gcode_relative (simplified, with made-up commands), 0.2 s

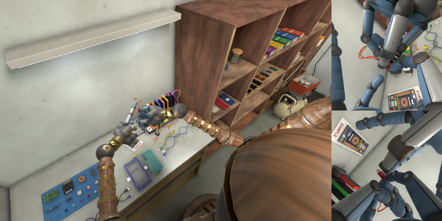R 743 156 274, 68 59 -45, 56 -1 83, 0, tips 0 33 116, 10 0 176, 1 -8 151, -10 0 176. L 730 181 264, 49 -80 -34, -85 -53 1, 29, tips 0 24 163, 144 0 160, 0 -25 163, -145 0 158. Base. Camera 138 368 1020, 55 -38 -74, -59 -80 -3

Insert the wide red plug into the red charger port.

T2 G91 G1 X-15.1 Y22.8 Z1.3 A3.3 B1.4 C1.2 S29.6
